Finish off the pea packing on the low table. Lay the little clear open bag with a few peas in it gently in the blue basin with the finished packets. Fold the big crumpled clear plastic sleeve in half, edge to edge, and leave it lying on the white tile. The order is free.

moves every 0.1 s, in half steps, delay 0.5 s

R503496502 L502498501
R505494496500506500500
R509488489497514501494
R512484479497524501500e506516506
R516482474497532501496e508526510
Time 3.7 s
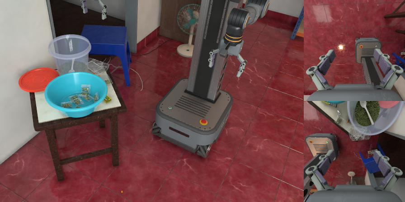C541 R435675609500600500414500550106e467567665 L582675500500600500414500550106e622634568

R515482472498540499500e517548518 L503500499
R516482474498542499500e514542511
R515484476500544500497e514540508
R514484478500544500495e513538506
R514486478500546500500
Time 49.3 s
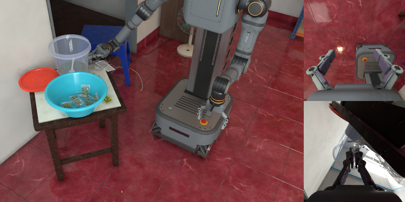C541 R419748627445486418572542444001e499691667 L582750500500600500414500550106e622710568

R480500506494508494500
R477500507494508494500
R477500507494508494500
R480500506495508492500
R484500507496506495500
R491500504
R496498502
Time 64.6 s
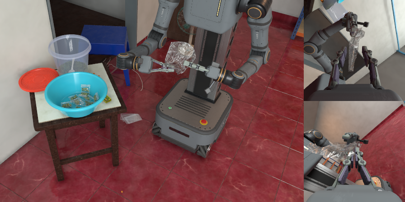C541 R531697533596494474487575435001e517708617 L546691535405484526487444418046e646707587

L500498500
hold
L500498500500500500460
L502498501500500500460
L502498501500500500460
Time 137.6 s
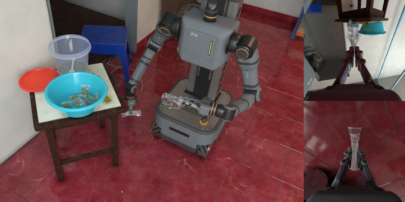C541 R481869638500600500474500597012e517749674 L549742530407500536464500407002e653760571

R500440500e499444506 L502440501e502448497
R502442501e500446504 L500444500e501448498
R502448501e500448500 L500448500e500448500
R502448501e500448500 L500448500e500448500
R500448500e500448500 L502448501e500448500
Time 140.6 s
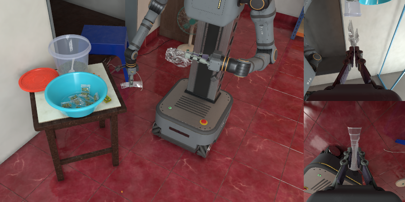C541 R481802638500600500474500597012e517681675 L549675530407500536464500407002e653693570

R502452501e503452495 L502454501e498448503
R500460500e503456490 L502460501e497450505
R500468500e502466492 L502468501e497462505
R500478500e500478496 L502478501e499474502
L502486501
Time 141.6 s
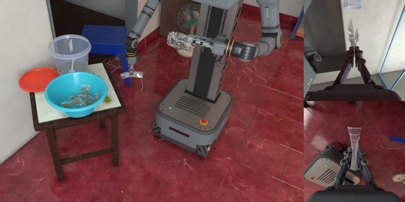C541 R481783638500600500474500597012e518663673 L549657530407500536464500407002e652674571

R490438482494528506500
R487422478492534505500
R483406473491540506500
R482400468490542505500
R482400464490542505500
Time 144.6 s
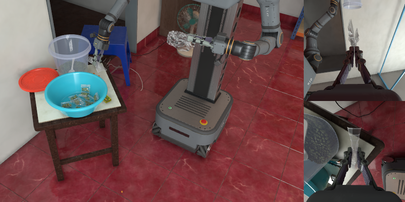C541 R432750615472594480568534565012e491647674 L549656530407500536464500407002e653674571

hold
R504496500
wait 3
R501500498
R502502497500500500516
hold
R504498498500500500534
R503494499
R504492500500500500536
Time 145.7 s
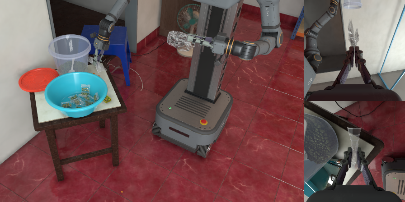C541 R432750615472594480568534565012e491647674 L549656530407500536464500407002e653674571

R503492502
R505492503500500500517
hold
R503492502
R505488503
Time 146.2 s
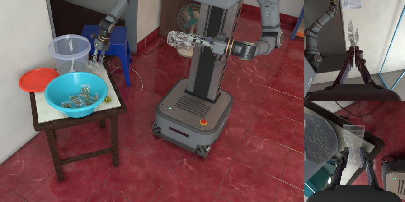C541 R432750614472594480568534565046e491648674 L549656530407500536464500407002e653674571

R507480504
R511468509
R514458511499500502500
R518450513
R521450512
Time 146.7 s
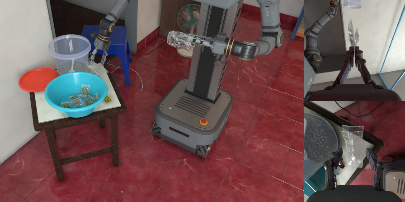C541 R433749615472594480568534565070e490646675 L549656530407500536464500407002e653674571

R519464507
hold
hold
hold
R502496501
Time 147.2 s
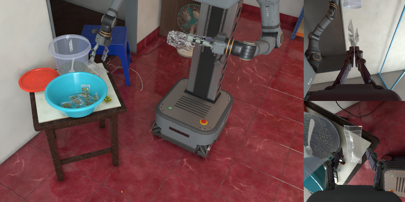C541 R435743617471594480568535565070e485635678 L549656530407500536464500407002e652674571

hold
hold
R509500485505500496486
R518504466509502489461
R531508442514504481500
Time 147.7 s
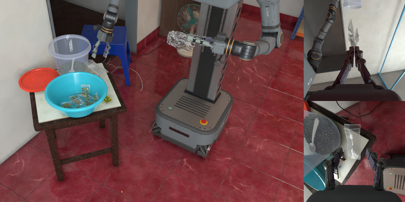C541 R437739617471594480568534565070e478624677 L549656530407500536464500407002e653674571

R543510425517504475460
R549512415518504474460
R549516415518504474460
R538530434514502481472
R526542457508502486500
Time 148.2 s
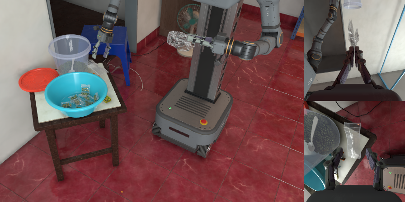C541 R438739614475595484569530566061e482633677 L549656530407501536464500407002e653674571

R514548481504500493500
R507544492
R503528499
hold
hold
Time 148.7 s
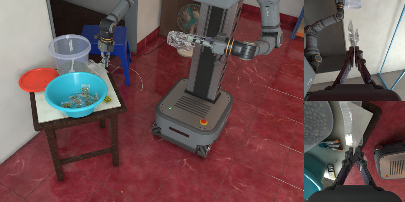C541 R447744598492600496575508566000e495660662 L549656530407501536464500407002e653674571

R502498501
hold
hold
R504500498
R506500494
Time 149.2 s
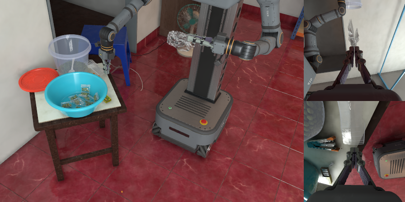C541 R449751596494600498575506566000e498664658 L549656530407500536464500407002e653674571

R506502494
R504502498
R503504499
hold
R502502501
R500502500
R500504500
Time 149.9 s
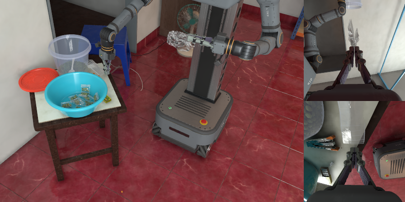C541 R449752595494600498575506566000e499665657 L549656530407500536464500407002e653674571

hold
R502502501
R502502501
R502504501
hold
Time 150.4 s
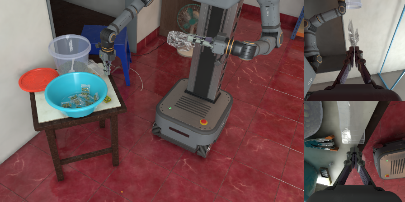C541 R449753595494600498575506566000e499665656 L549656530407500536464500407002e653674571

R500502500
R502498501
hold
hold
hold
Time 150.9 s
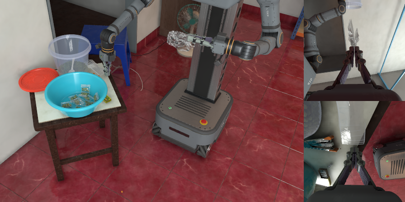C541 R449754595494600498575506566000e499666656 L549656530407500536464500407002e653674571

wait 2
R498498503
R494498506
R492498509
R491498511499500502500
R489498514
R486498515500500504500
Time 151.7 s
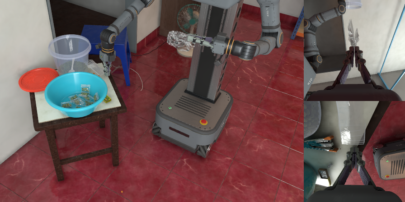C541 R449754595494600498575506566000e499666656 L549656530407500536464500407002e653674571

R486498515
R489498514
R490500513499500502500
R494498510
R500496504
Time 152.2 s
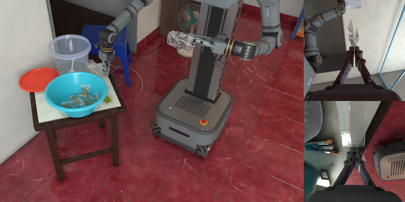C541 R447754597494600497575507566000e498664657 L549656530407500536464500407002e653674571

R506492494
R513482489
R520472486
R530460490
R533456492
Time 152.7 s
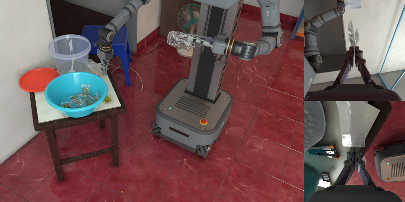C541 R445754600492600497575508566000e497663659 L549656530407500536464500407002e653674571

R526466495
R513482498500500500500
hold
R502498501
hold
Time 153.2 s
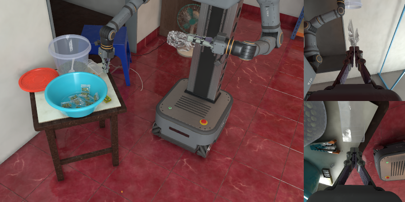C541 R448750598492600497575508566000e497662661 L549656530407500536464500407002e653674571

R505494499
R518484490496498495500
R537472478489496487500
R555456463484492476500
R567442452481488470500
R572432443479486466500
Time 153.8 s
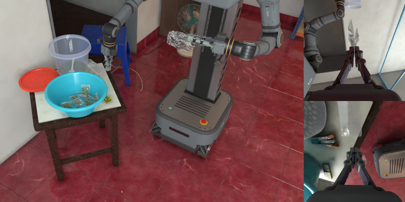C541 R451746597492600497575508566000e497660663 L549656530407500536464500407002e653674571

R570426439478486463500
R567422440477486460500
R562420440478486459510
R561416439476486459509
R560414440476486459516
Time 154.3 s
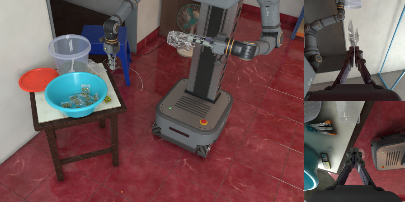C541 R460738591505599488572505569000e493656666 L549656530407500536464500407002e653674571

R559412445476488459500
R558412447476488459515
R557410448476488459500
R557410448475488461508
R556408450475488461500
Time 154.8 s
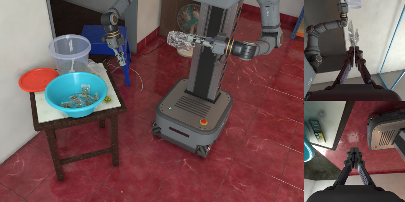C541 R473723579532592476566497575001e488653665 L549656530407500536464500407002e653674571

R557408453475488461510
R556406454475488461500
R555406456475488461510
R554404458473490460500
R553404460473490460510
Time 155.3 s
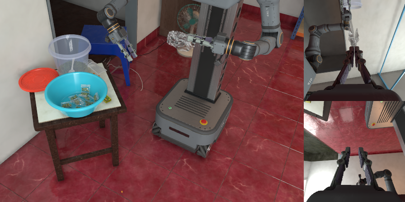C541 R487703567561571465556492582031e486654659 L549656530407500536464500407002e653674571

R553404462475490461500
R553404462475490461504
R551406466476490462500
R548410468475490464500
R540420473479492469500
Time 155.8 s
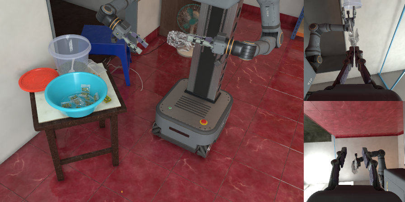C541 R497685558580546460548493588046e487658653 L549656530407500536464500407002e653674571

R532436478482494475500
R520460486489496484500
hold
hold
hold
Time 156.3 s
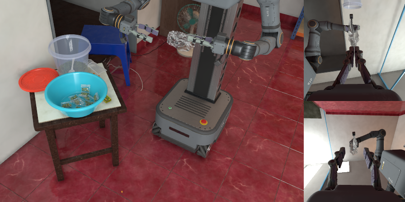C541 R509663549592511462539498592055e494667642 L549656530407500536464500407002e653674571

hold
hold
hold
R503500502
hold
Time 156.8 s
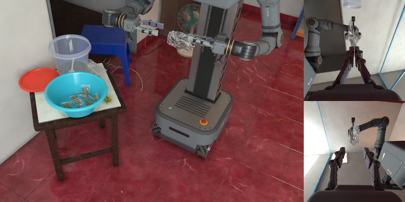C541 R513656547593500464536500593055e496668639 L549656530407500536464500407002e653674571

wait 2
R515498495500500500507
R530498490
R551496482
R560496478
R557496479500500500496
R545496483500500500480
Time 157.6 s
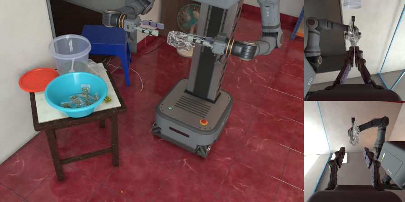C541 R513656546593500464536500593055e497669639 L549656530407500536464500407002e653674571

R531498488
R519498493500500500463
R508498495
R502498497500500500468
hold
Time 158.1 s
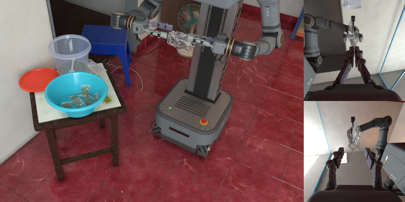C541 R524656542593499464536500593061e507674634 L549656530407500536464500407002e653674571

hold
R500498500
R500498500499500502495
R500498500499500502495
hold
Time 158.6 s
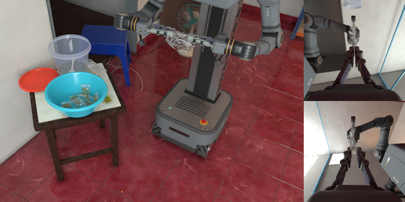C541 R526656541593499464536500593009e509675632 L549656530407500536464500407002e653674571

hold
hold
hold
hold
hold
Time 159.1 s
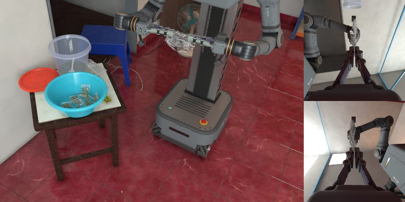C541 R526656540593500464536500593002e509675631 L549656530407500536464500407002e653674571

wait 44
L502498501500500500540
L502498501500500500540
L502498501500500500540
L501498503500500500536
hold
hold
hold
hold
L509498496500500500515
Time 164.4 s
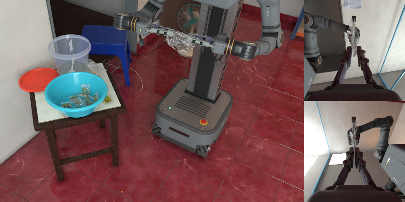C541 R526656540593500464536500593002e509675631 L549656530407500536464500407028e653674571

L524498491
L551500482500500500530
L575500473
L591500466499500502540
L595498464
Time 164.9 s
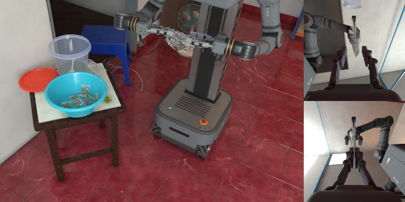C541 R526656540593500464536500593002e509675631 L549656530407500536464500407051e653673571

L584498467
L565498474
L543498484
hold
hold
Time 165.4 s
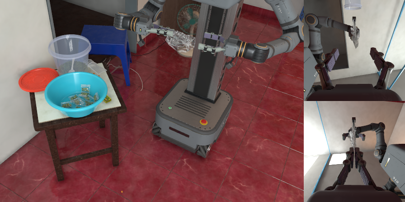C541 R526656540593500464536500593002e509675631 L565656524407501537463500407103e679654557

hold
hold
hold
R491506506499498509500
R483516513499498518500
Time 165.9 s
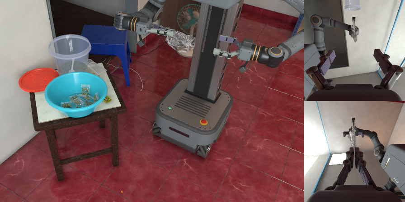C541 R526656540593500464536500593002e509675631 L574656521407500536464500407106e689634548

R470528519497496528500
R462534524494494536500
R457538525494492541500
R454540526495492544500
R452542525495492546500
R451542526497494547500
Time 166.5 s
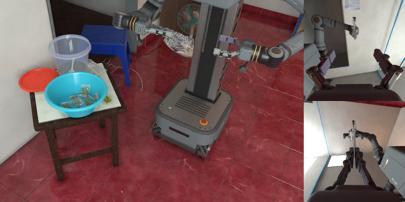C541 R525658541593506465535503593002e507674632 L574656521407500536464500407106e689634548

R451542526497494547500
R451540526497494547500
R450540524496492545500
R450540524496492545500
R452540522498492546500
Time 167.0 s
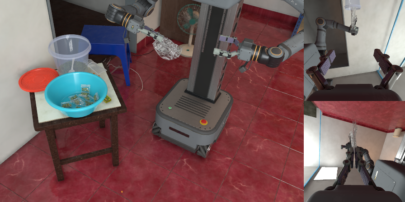C541 R515667546589533469527517595002e498670635 L574656521407500536464500407106e689634548

R453540523498490546500
R452538522498490546500
R452536522498488546500
R452534522498488546500
R453534520498488546500
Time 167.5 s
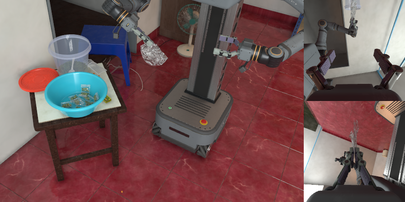C541 R503677551572563472513528595002e491665640 L574656521407500536464500407106e689634548

R454532519498488546500
R454530519499486544500
R454528519499486544500
R452526518501484545500
R452524518501484545500
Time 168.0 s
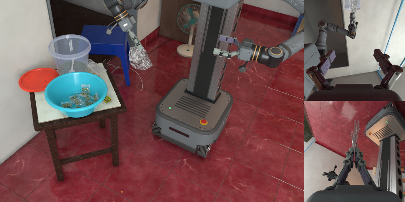C541 R492685556549583476494531595002e489663643 L574656521407500536464500407106e689634548

R454522519503484544500
R455520520505484543500
R455520520505484543500
R454518521506484544500
R456516522506486544500
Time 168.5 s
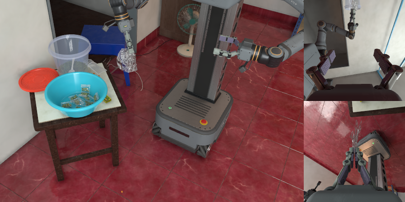C541 R482692559522595479474527593002e491664645 L574656521407500536464500407106e689634548

R459514524508486545500
R461512525511486544500
R463512529511486544500
R465512530513488543500
R468514534513488543500
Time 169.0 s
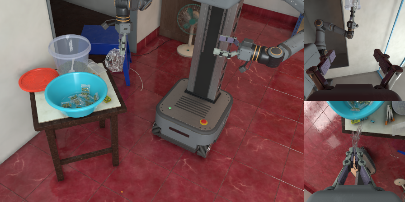C541 R471696563492598483456512589002e496667647 L574656521407500536464500407106e689634548

R471514536513488543500
R476516539514488542500
R482518541516486543500
R488522542516484543500
R492524544517484541500
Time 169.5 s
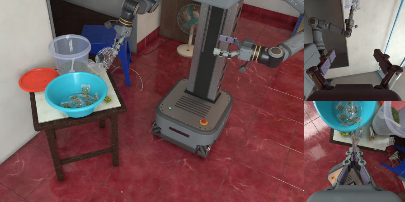C541 R464699568466593488448492585002e504670649 L574656521407500536464500407106e689634548

R496524545517482541500
R501526545518482539500
R505530543519480538500
R510532541520478536500
R513532541522476532500
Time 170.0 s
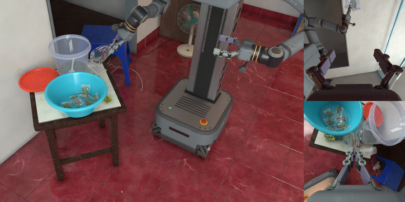C541 R459703576439579492445466577002e521674654 L574656521407500536464500407106e689634548

R515532537522476532500
R516536535523474531500
R518540532525474529500
R517544529526474527500
R515548525526474527500
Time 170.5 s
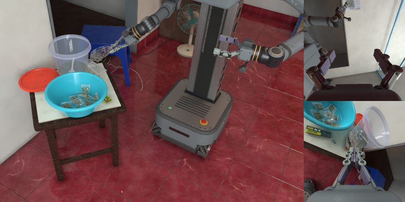C541 R459709585420560491448441562002e539671662 L574656521407500536464500407106e689634548

R511550521526474527500
R508552517526472527500
R503550511526472527500
R500550504524470526500
R492546498522470525500
